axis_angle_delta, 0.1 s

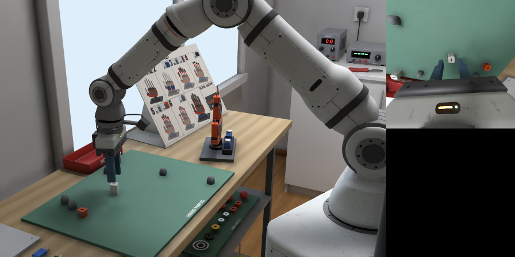R 587 296 68, 0 0 -100, -68 73 0, 35. Base. Camera -359 812 600, 72 -59 -36, -64 -77 0

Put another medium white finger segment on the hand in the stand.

position: 0.1 0.1 -0.9; rotation: 0.32 0.22 -0.92 0.1
base: 0.0 0.0 0.0
